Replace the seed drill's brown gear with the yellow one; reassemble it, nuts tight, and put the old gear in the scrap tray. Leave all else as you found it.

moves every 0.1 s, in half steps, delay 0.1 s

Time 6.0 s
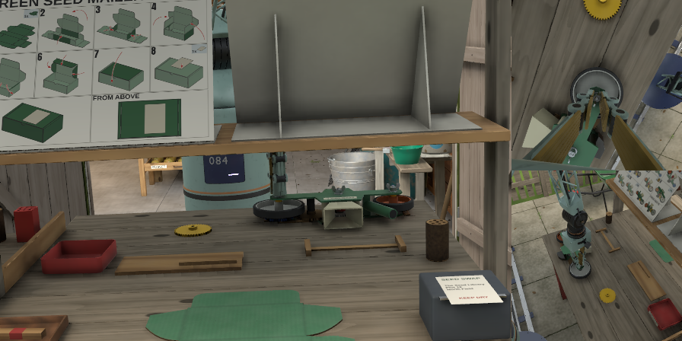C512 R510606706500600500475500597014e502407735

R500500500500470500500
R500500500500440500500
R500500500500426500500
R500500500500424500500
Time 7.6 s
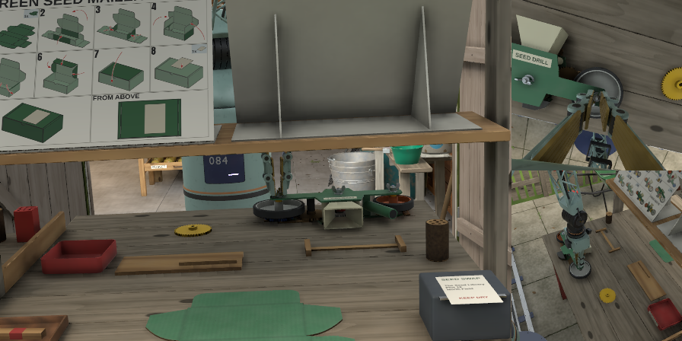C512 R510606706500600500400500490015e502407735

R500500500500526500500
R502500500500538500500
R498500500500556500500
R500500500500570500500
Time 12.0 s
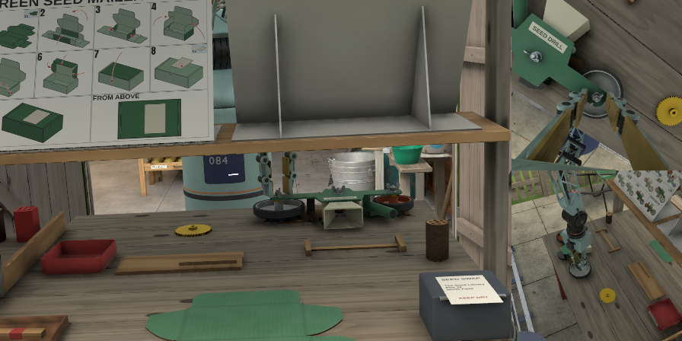C512 R510606706500600500410500456041e502407735

hold
hold
hold
hold
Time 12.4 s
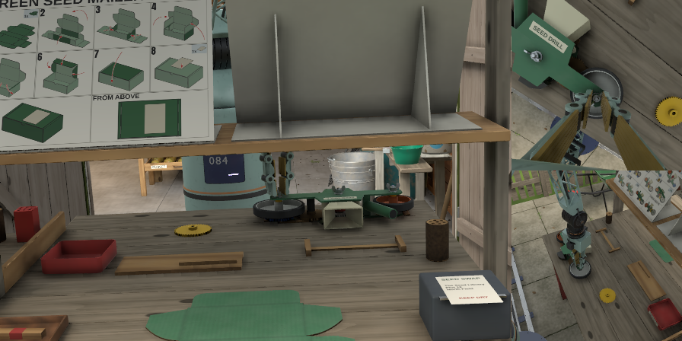C512 R510606706500600500411500455015e502407735

hold
hold
R500500500500476500500
R500500500500442500500
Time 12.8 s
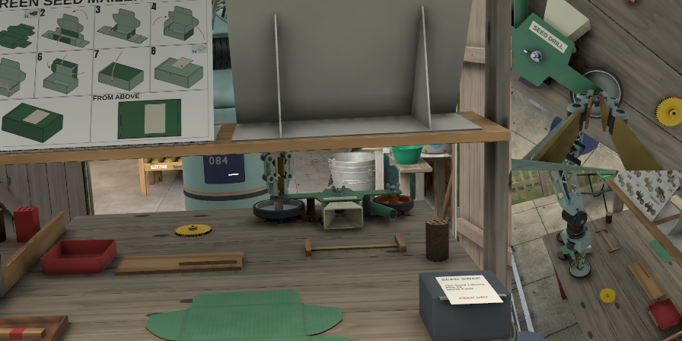C512 R510606706500600500412500453015e502407735

R500500500500424500500
R500500500500420500500
R500500500500420500500
R500500500500420500500
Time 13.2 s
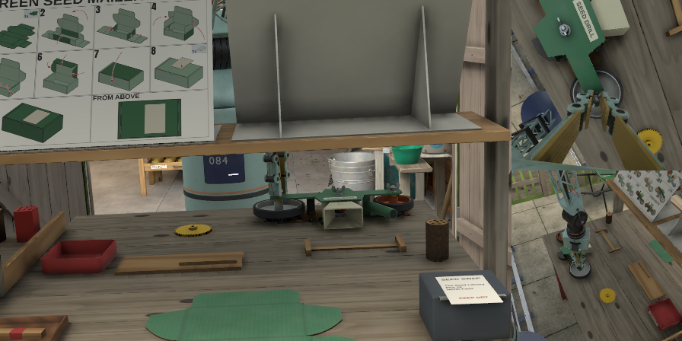C512 R510606706500600500452500412015e501407735

R500500500500418502500
R500500500500418500500
R500500500500420500500
R500500500500420500500
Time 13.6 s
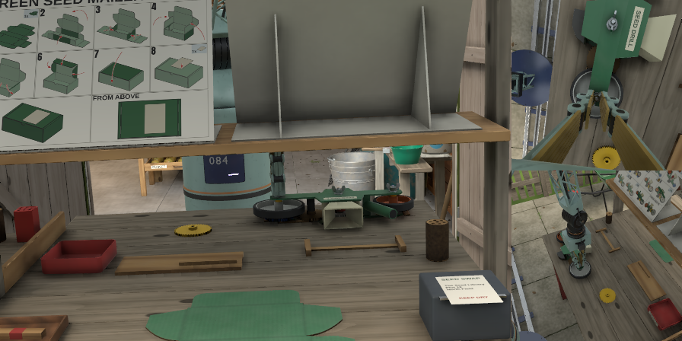C512 R510606706500600500512500401015e502407735

R500500500500420502500
R500500500500420500500
R500500500500420498500
R500500500500420500500
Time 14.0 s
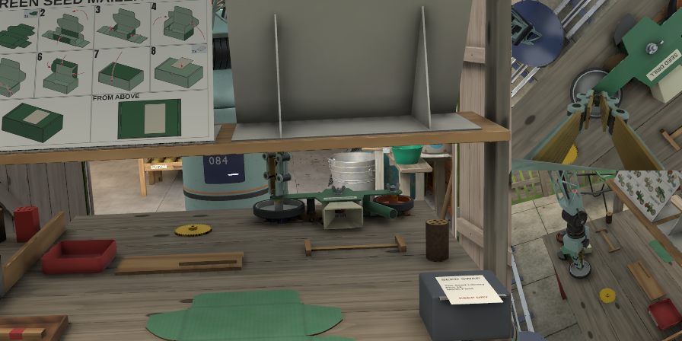C512 R510606706501600500573500432015e501407735

R500500500500420502500
R500500500500420500500
R500500500500420500500
R500500500500420500500
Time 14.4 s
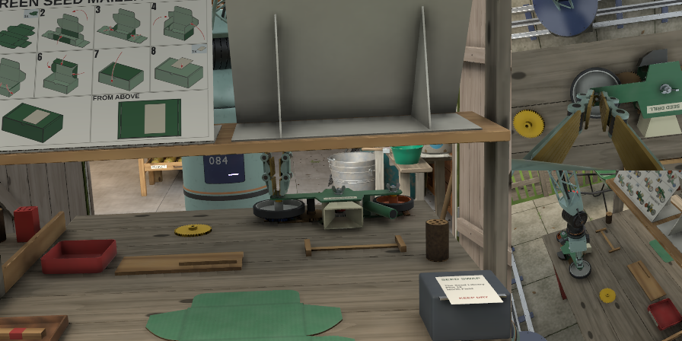C512 R510606706501600500598499480015e501407735

R500500500500418500500
R500500500500418500500
R500500500500420502500
R500500500500420500500
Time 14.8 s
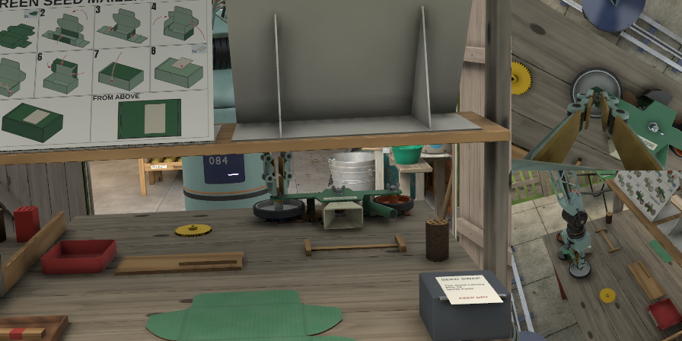C512 R510606706500600500591500541015e501407735

R500500500500420498500
R500500500500420500500
R500500500500418502500
R500500500500418500500
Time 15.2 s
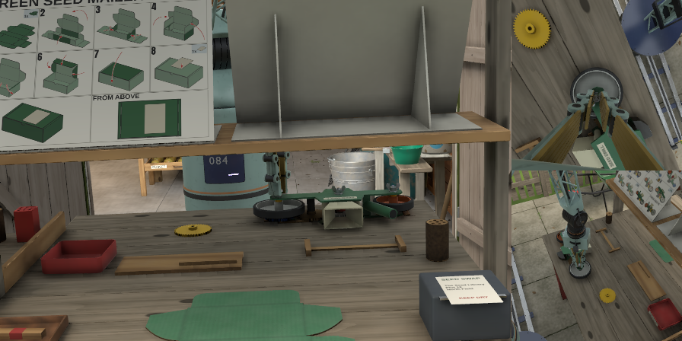C512 R510606706500600501550500587015e501407735

R502500500500420500500
R500500500500420500500
R500500500498420500500
R500500500500420498500
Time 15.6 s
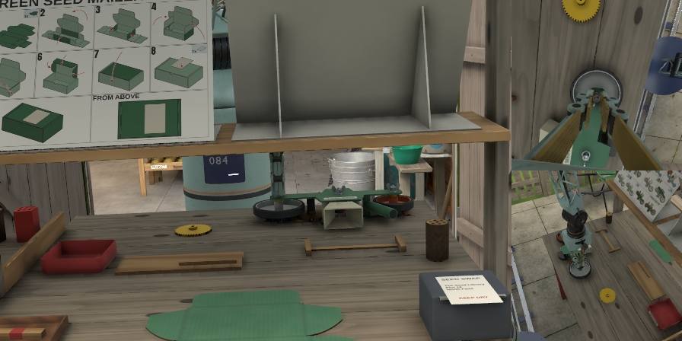C512 R510606706500600500483500598015e501407735

R500500500500418500500
R500500500500418502500
R500500500500420500500
R502500500500420500500
